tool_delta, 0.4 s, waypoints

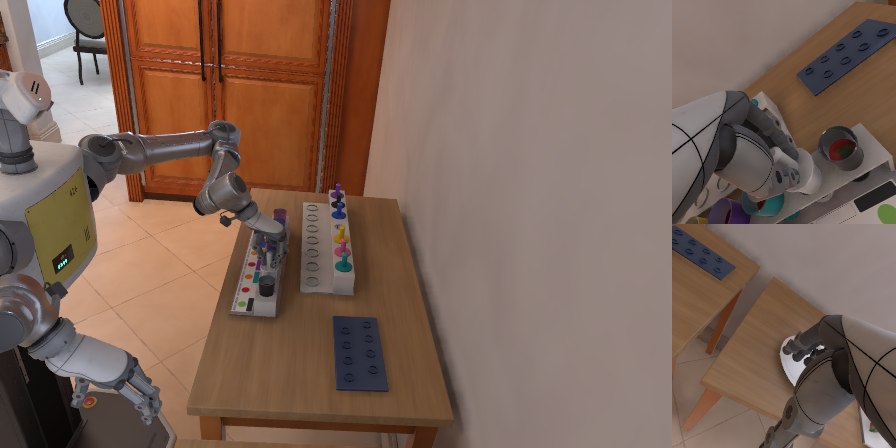R -294 682 514, 0 100 0, 100 0 -6, 104, tips 9 -10 133, 25 112 135, 7 113 135, -11 113 131. L -110 790 1078, 1 100 -1, -100 1 0, 7, tips 16 -37 134, 26 -61 135, 7 -60 134, -11 -47 60. Base. Camera 908, 5 52 85, 100 -10 0

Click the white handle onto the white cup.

R501504501500500500500 L498498500498498499493t501485496i498508497m500506497r500500500 B500499499
